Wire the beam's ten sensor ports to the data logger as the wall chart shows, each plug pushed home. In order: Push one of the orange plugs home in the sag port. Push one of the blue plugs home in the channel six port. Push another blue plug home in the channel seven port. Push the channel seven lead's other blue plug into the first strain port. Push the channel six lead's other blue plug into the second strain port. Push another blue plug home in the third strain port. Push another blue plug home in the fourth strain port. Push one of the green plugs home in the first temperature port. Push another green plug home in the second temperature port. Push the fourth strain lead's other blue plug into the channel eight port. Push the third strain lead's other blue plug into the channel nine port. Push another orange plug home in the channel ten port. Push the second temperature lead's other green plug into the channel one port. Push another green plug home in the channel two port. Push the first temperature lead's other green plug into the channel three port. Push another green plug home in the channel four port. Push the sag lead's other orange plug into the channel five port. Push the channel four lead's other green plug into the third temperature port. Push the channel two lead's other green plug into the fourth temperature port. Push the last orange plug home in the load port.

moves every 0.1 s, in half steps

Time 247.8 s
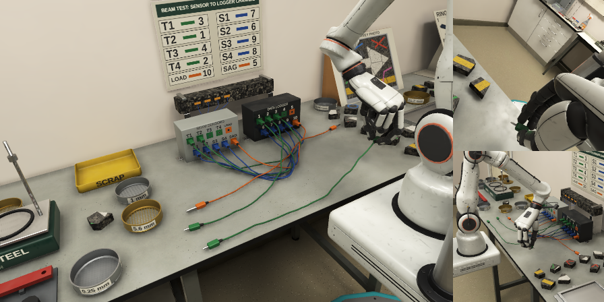C529 R602609454502600503573501432009t521551676i534580678m509581677r485560580l469559572e597484391

R455478546500464500500
R453486549500464502500
R451490549502464502500
R449494550502466502500
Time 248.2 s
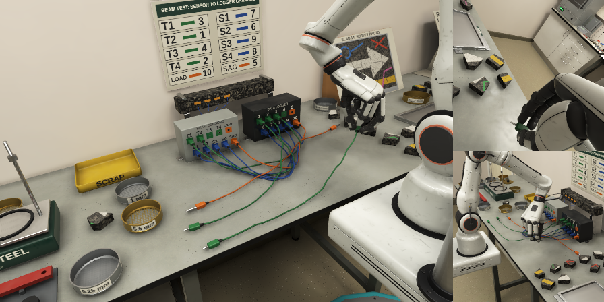C529 R591605465501600503589500455009t521551676i534580678m509581677r485560580l469559572e593485393

R448498552502466502500
R448500554502464502500
R448500552502464502500
R448498552502464502500
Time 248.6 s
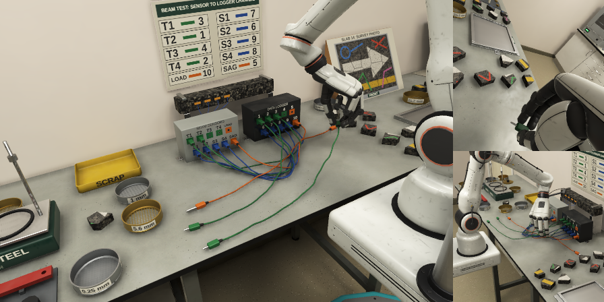C529 R579605476500600503598500479009t521551676i534580678m509581677r485560580l469559572e588487398

R448498552502464502500
R450498552502464502500
R450498552502464502500
R448498552502464502500
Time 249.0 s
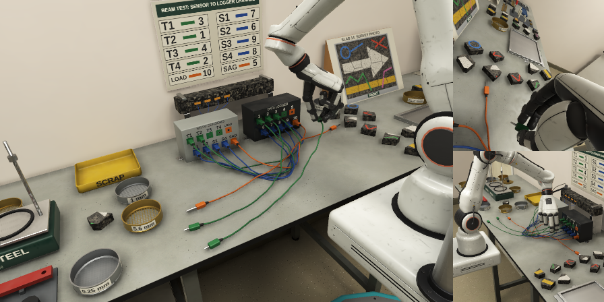C529 R567605487500600503600500507009t521551676i534580678m509581677r485560580l469559572e583489402

R448496554502464502500
R450496552502466502500
R451498549503466503500
R459508546503472503500
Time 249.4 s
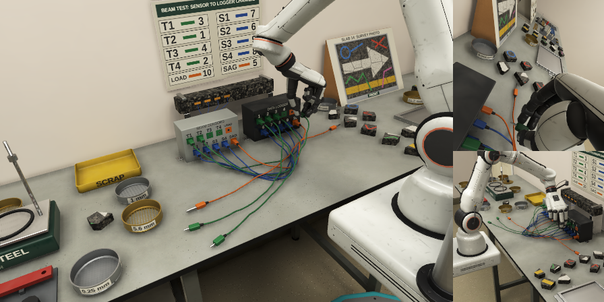C529 R555605499499600503595500532009t521551676i534580678m509581677r485560580l469559572e579492406

R468516540502480502500
R480526531502488502500
R488528521
R496516509
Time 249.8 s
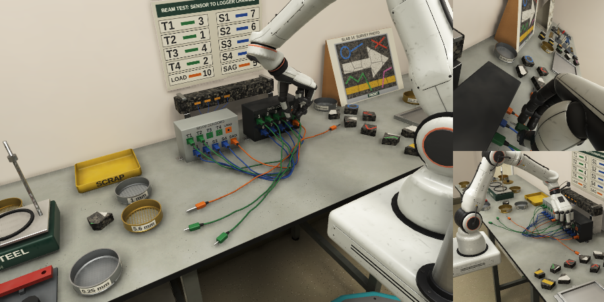C529 R550610506498600503591501542009t521551676i534580678m509581677r485560580l469559572e575495411

R500504502
hold
hold
hold
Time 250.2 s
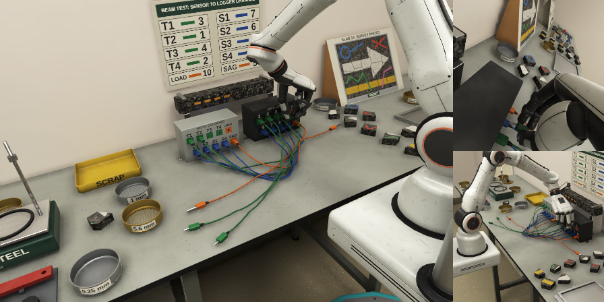C529 R549611506497600504591501542009t521551676i534580678m509581677r485560580l469559572e575495411

hold
hold
R503496497t505529489i496486495r500501499
hold
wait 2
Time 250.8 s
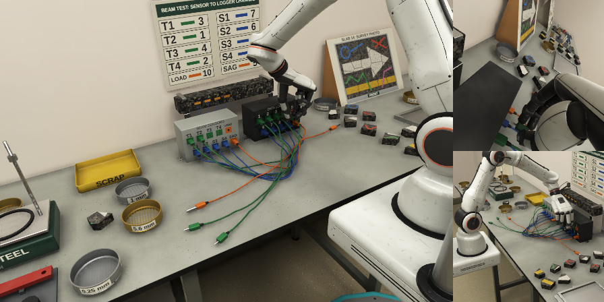C529 R550611506497600504591501542009t522551676i533581678m509581677r486561579l469559572e575495411

R497500507500496500500
R495500513500494498500
R495500515
R495500513
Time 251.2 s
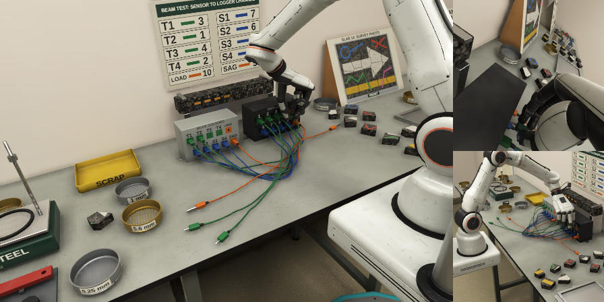C529 R548611508498600503590500544009t522551676i533581678m509581677r486561579l469559572e574496413

R496498511
R497498507
R499498506
R499498506
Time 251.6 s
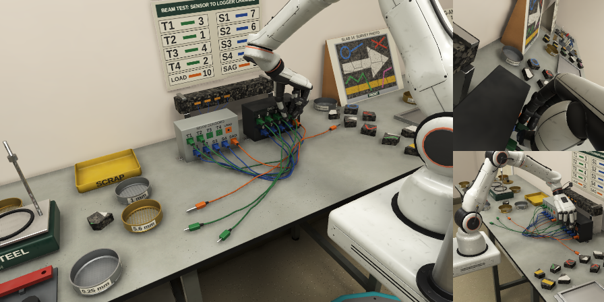C529 R547611511498600504590500544009t522551676i533581678m509581677r486561579l469559572e574498414

R497498507500504502500
R497498507500506502500
R495498507500508500500
R496498509502510500500
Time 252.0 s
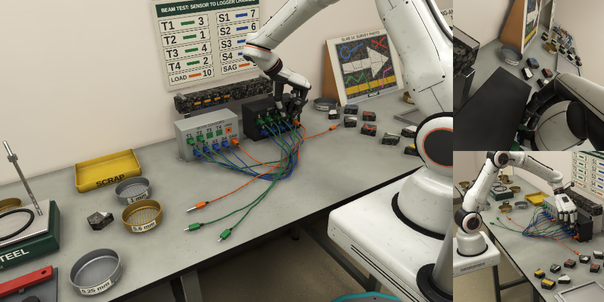C529 R547611512498600503592501540009t521551676i533581678m509581677r486561579l469559572e572499416

hold
hold
hold
R500498502500500500500t503515495i499493497m499493497
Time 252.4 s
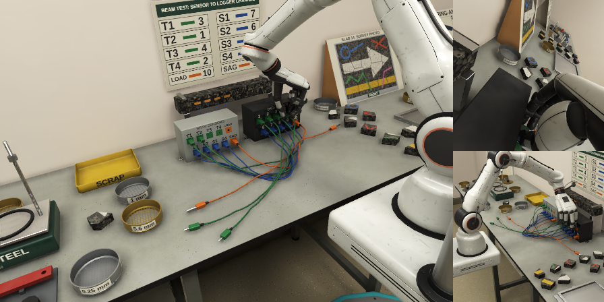C529 R546611512498600504593500537009t521551676i533580678m509581677r486561579l469559572e572500417

Rt499500500i500499500m500499500
Rt500499500i500501500m500501500
Rt500499500i500502500m500501500
Rt501498500i500502500m500502500
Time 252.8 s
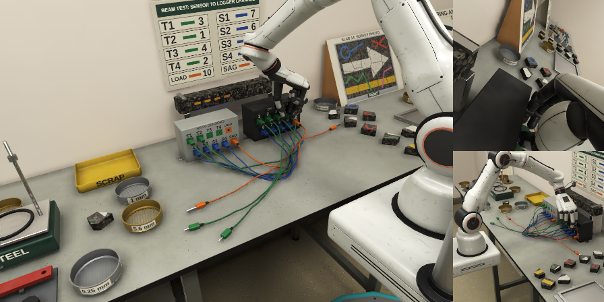C529 R546611513498600504593500537013t519549676i533583678m509584678r486561579l469559572e572500417

Rm500501499
R501500496
R504506489502502502500
R503508485t501497501
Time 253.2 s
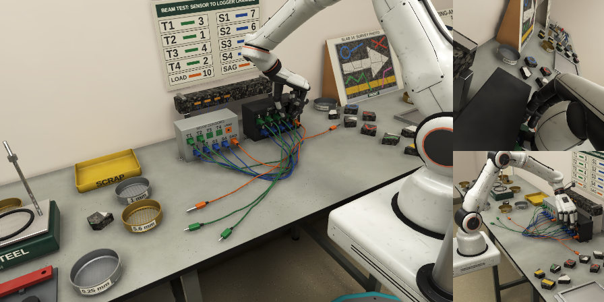C529 R547612512498600505593500536013t522550676i533583678m509585677r486561579l469559572e572500417

hold
Rt499495500r501500500l499500500
R501502496
Rt498494500
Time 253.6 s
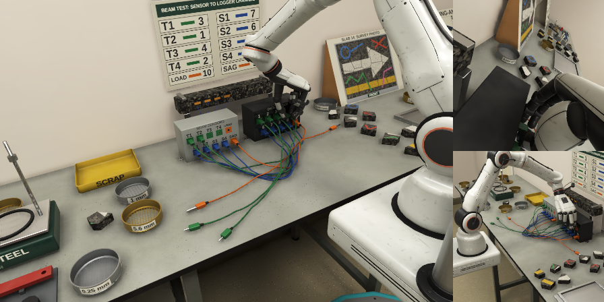C529 R547612511498600505593501536013t523550675i533584678m509585677r487561580l468559572e572499416

Rt498492502m500501501r500499503l501499503
Rt499494502i501499500m500496501r499496514l502496512
hold
Rt499495501m500494500
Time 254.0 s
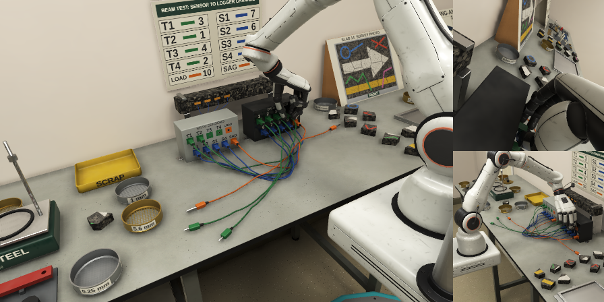C529 R547612511498600505593501536012t523549676i534583679m509581678r486557593l469555584e572499416

Rm500494500
Rt499503499i499495498m500497498
Rt500514496i498490497m500493496r500501497l501501497
Rt501525491i497487495m499489493r500500496l501501496
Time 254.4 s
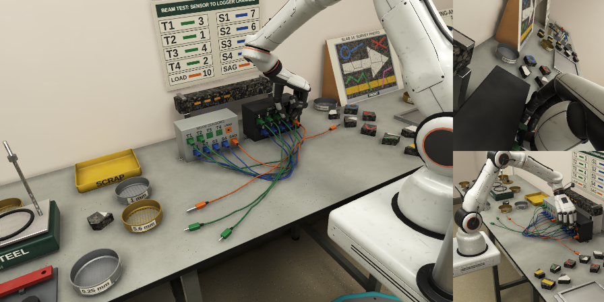C529 R547612511498600505593501536008t523551675i534581678m509579678r486557591l470556582e572499416

Rt502525491i497486495m499487493r500500496
R498498500t502525491i497485495r500500496l501501496
R492494502r500501496
R489492506m499487494r500501496l501501497
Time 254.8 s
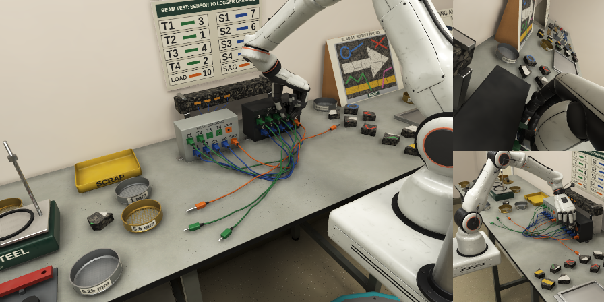C529 R546612511498600504593500536007t523553675i533583679m509579677r486558586l470557578e572499416

R488494513t502525491i497483494m499486494r500501496l500501497
R487496517
R488496521m500485493r500501496l500501497
R488496519
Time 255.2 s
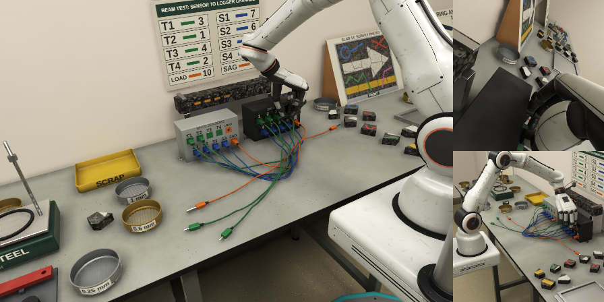C529 R546612513499600504594500535007t522553675i533583679m508580678r486559582l470558574e571501418

hold
Ri497482494r499502498l500501499
R488496513
hold
Rt503525490r500501499
R494496509t502522492i498484494m499486494r500500501l501499501
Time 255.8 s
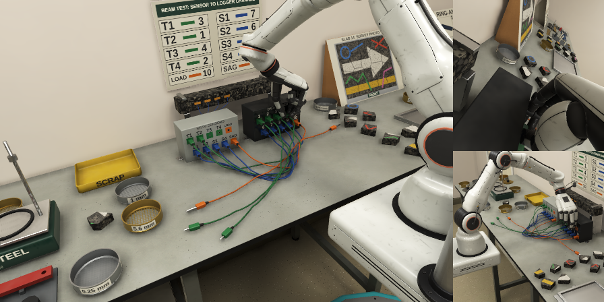C529 R546612513499600504594500535007t522553675i533583679m509580678r486560580l469560572e571501418

R499498504t501509497i499493497m500495497r500498506l502497504
R500498502t500497501i500502499m500504499r500497511l501498507
R500498502t499493501i500504499m501507499r500498507l501498509
R502496502t499493501i500504499m501507500
